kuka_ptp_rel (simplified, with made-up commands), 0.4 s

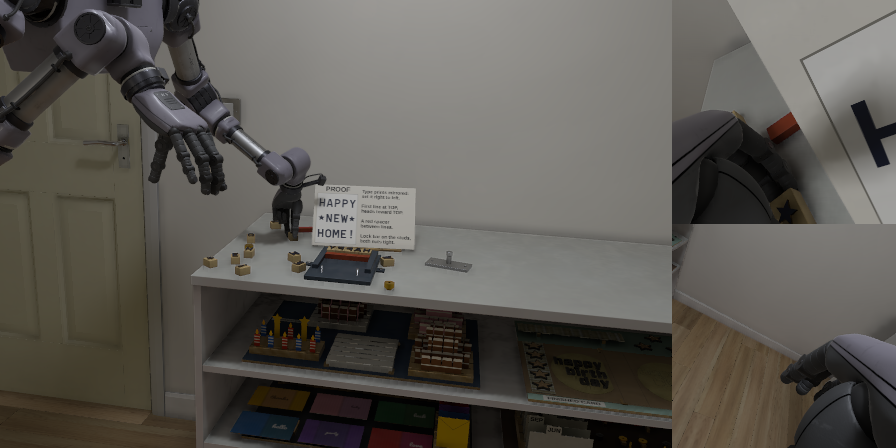R joints 12 36 131 -147 99 -157, 430 -247 345, 0 0 -100, 100 0 0, 96, tips 15 -12 123, 26 105 124, 5 106 125, -16 106 122, -40 102 103. L joints -32 43 91 24 -76 139, 168 588 20, 14 -17 -98, 63 -74 22, 30, tips 15 -23 125, 22 -68 125, 5 -68 126, -11 -40 66, -27 -37 60. Torso joints 783. Base. Camera 1062 -1072 558, -40 88 -26, 90 42 4

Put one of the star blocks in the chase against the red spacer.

L: PTP_REL {A1 -2.06, A2 2.40, A3 2.76, A4 1.86, A5 -0.53, A6 1.98}
L: GRIP(13.4)
L: SET_thumb({thumb_x 0.4, thumb_y -6.9, thumb_z -1.8})
L: SET_index({index_x 0.0, index_y 1.4, index_z 0.0})
L: SET_middle({middle_x 0.0, middle_y 3.2, middle_z -1.0})
L: SET_ring({ring_x 0.0, ring_y -0.1, ring_z -4.9})
L: SET_little({little_x 0.0, little_y 0.0, little_z -3.7})
